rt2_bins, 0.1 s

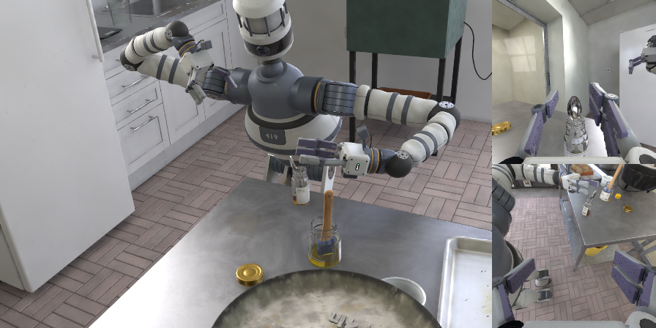R 250 -70 189, 23 70 -68, 97 -22 10, 120. L 404 274 142, 50 -83 23, -85 -52 -3, 54. Camera 1453 790 778, -73 -48 -49, -50 86 -9

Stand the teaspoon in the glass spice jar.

0 128 128 128 128 128 128 0 122 139 139 132 133 135 139
